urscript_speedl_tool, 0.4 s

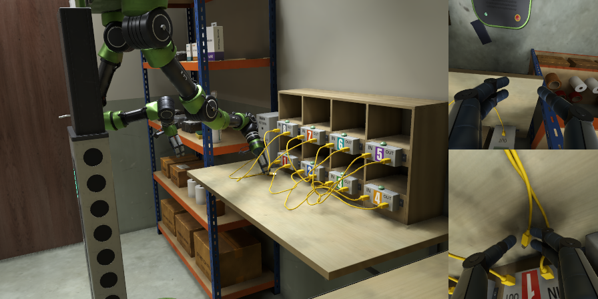R 164 512 1697, 35 94 -1, -2 1 100, 21, tips 0 -20 145, 12 19 147, -12 19 147. L -234 426 1767, 23 97 10, -42 1 91, 46, tips 0 32 145, 12 -31 147, -12 -31 147. Base. Camera 1402, -1 23 97, 100 5 0

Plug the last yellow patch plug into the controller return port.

speedl(in_tool([-0.002, 0.001, 0.002, 0.00, 0.00, 0.00]), a=5) # right
rq_move(211) # right
set_thumb([0.000, 0.000, 0.000]) # right
set_index([0.000, 0.000, 0.000]) # right
set_middle([0.000, -0.001, -0.003]) # right
speedl(in_tool([0.000, 0.000, 0.000, 0.00, 0.00, 0.00]), a=5) # left
rq_move(162) # left
set_thumb([0.000, 0.000, 0.000]) # left
set_index([0.000, 0.000, 0.000]) # left
set_middle([0.000, 0.000, 0.000]) # left
set_base([0.000, 0.000, 0.000])
